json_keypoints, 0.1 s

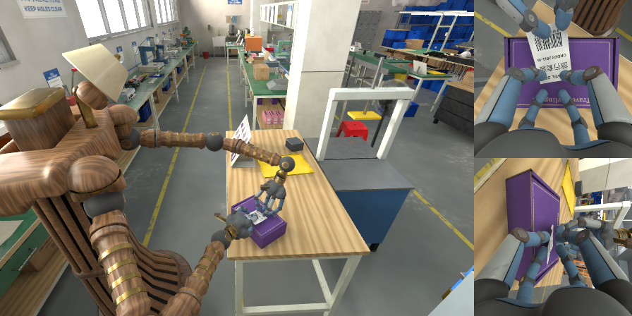R 638 -137 137, 61 68 -40, 77 -37 52, 23, tips 0 -22 178, 20 0 178, 0 21 178, -27 0 178. L 740 -92 112, -43 -18 -89, -85 41 32, 44, tips 0 32 179, 32 0 179, 0 -31 179, -31 -1 178. Base. Camera 396 -914 1019, 19 82 -54, 97 -23 0
{"right": {"points": [564.7, -218.6, 185.5, 621.1, -128.5, 125.7, 654.1, -144.6, 148.1], "thumb": [0.0, -21.7, 178.5], "index": [19.9, -0.1, 178.3], "middle": [0.2, 20.9, 178.0], "ring": [-27.5, 0.0, 177.9]}, "left": {"points": [790.7, -69.6, 218.4, 712.3, -78.5, 122.6, 766.7, -104.9, 101.8], "thumb": [0.0, 32.1, 178.8], "index": [31.7, 0.1, 179.0], "middle": [-0.5, -31.4, 178.6], "ring": [-31.1, -1.3, 178.3]}, "base": [0.0, 0.0, 0.000]}

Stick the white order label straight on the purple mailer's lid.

{"right": {"points": [565.7, -218.7, 184.9, 622.0, -128.8, 125.0, 654.8, -144.6, 147.1], "thumb": [0.0, -21.6, 178.5], "index": [19.5, -0.1, 178.1], "middle": [0.2, 20.5, 177.8], "ring": [-26.5, 0.0, 177.9]}, "left": {"points": [791.4, -68.6, 211.7, 707.7, -75.2, 118.1, 771.3, -106.0, 93.4], "index": [31.8, 0.1, 179.0], "middle": [-3.7, -41.7, 182.2], "ring": [-41.3, -4.8, 181.8]}, "base": [0.1, 0.1, 0.000]}
